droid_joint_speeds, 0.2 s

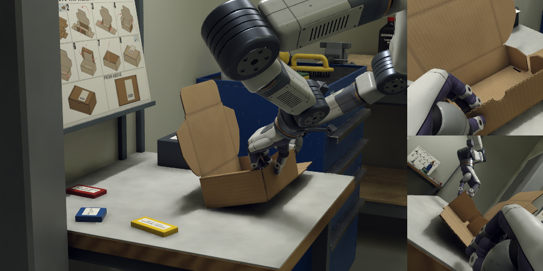R joints 26 38 -38 44 133 -98 -123, 434 -267 27, -7 72 -69, -7 69 72, 0, tips 21 44 80, 17 48 124, 7 44 75, -10 40 66, -22 39 60. L joints 69 44 -122 129 -5 -55 122, 371 56 92, -2 -39 -92, -98 17 -5, 0, tips 15 -40 124, 22 -54 125, 5 -51 125, -13 -48 121, -27 -50 109. Torso joints 801. Base. Camera -64 1410 477, 40 -89 -22, -91 -41 1

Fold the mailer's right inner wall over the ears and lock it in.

[-0.12, -0.07, 0.06, 0.11, 0.01, 0.11, 0.01, 1.00, 0.000, 0.000, 0.000, 0.000, 0.000, 0.000, 0.000, 0.000, 0.000, 0.000, 0.000, 0.000, 0.000, 0.000, 0.000, -0.01, -0.02, 0.00, 0.01, 0.00, -0.03, 0.00, 1.00, 0.000, 0.010, 0.005, 0.000, 0.000, 0.000, 0.000, 0.000, 0.000, 0.000, 0.000, 0.000, 0.000, 0.000, 0.000, 0.001, 0.000, 0.000, 0.00]
